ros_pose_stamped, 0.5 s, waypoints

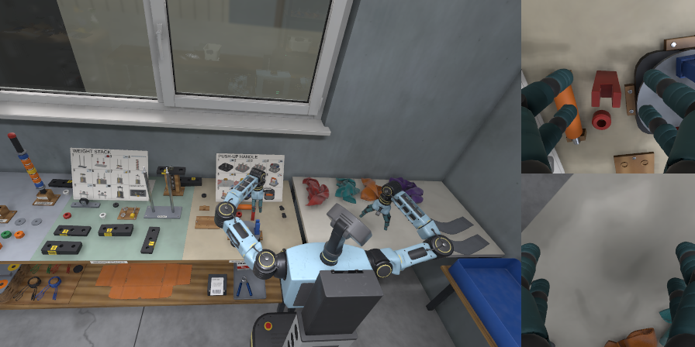R 378 -381 207, -1 0 -100, 65 76 -1, 112, tips 19 -66 131, 19 66 131, -19 66 131, -19 -66 131. L 548 218 118, -2 -10 -99, -99 14 1, 59, tips 19 38 131, 19 -38 131, -19 -38 131, -19 38 131. Base. Camera -508 393 1236, 76 -12 -64, -7 -99 10
right_pose: {position: {x: 0.3781, y: -0.3814, z: 0.2071}, orientation: {x: -0.344, y: -0.939, z: 0.002, w: 0.002}}
right_gripper: {position: 0.1117}
right_thumb: {thumb_x: 0.0186, thumb_y: -0.0659, thumb_z: 0.1311}
right_index: {index_x: 0.0186, index_y: 0.0658, index_z: 0.1312}
right_middle: {middle_x: -0.0186, middle_y: 0.0658, middle_z: 0.1312}
right_ring: {ring_x: -0.0186, ring_y: -0.0658, ring_z: 0.1312}
left_pose: {position: {x: 0.5481, y: 0.2180, z: 0.1183}, orientation: {x: 0.656, y: -0.753, z: 0.030, w: 0.040}}
left_gripper: {position: 0.0590}
left_thumb: {thumb_x: 0.0188, thumb_y: 0.0377, thumb_z: 0.1312}
left_index: {index_x: 0.0186, index_y: -0.0376, index_z: 0.1311}
left_middle: {middle_x: -0.0186, middle_y: -0.0379, middle_z: 0.1311}
left_ring: {ring_x: -0.0186, ring_y: 0.0378, ring_z: 0.1311}
base: {forward: 0.0000, left: 0.0000, turn_left: 0.000}

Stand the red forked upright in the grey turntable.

right_pose: {position: {x: 0.3780, y: -0.3815, z: 0.2070}, orientation: {x: -0.344, y: -0.939, z: 0.002, w: 0.002}}
right_thumb: {thumb_x: 0.0186, thumb_y: -0.0658, thumb_z: 0.1312}
right_index: {index_x: 0.0186, index_y: 0.0657, index_z: 0.1312}
right_middle: {middle_x: -0.0186, middle_y: 0.0657, middle_z: 0.1312}
right_ring: {ring_x: -0.0186, ring_y: -0.0657, ring_z: 0.1312}
left_pose: {position: {x: 0.5486, y: 0.2175, z: 0.1105}, orientation: {x: 0.653, y: -0.756, z: 0.032, w: 0.039}}
left_gripper: {position: 0.0568}
left_thumb: {thumb_x: 0.0188, thumb_y: 0.0353, thumb_z: 0.1312}
left_index: {index_x: 0.0186, index_y: -0.0353, index_z: 0.1312}
left_middle: {middle_x: -0.0186, middle_y: -0.0355, middle_z: 0.1311}
left_ring: {ring_x: -0.0186, ring_y: 0.0355, ring_z: 0.1311}
base: {forward: 0.0000, left: 0.0001, turn_left: 0.000}
